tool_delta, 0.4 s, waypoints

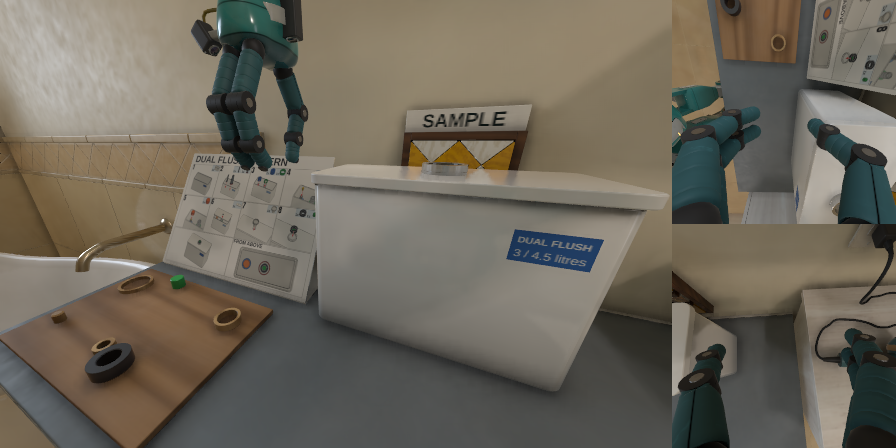R 448 -35 159, 30 81 50, 90 -7 -43, 126, tips 0 -75 145, 12 74 147, -12 74 146. L -71 11 273, 1 100 1, 39 -2 92, 52, tips 0 35 145, 12 -34 146, -12 -34 146. Base. Head 23 20. Camera 1075, 0 34 94, 100 0 0

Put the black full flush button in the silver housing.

R500500500500500500500t500501500i500500500m500501500 L598430583501500498501t500500500i500500500m500500500 B500500500
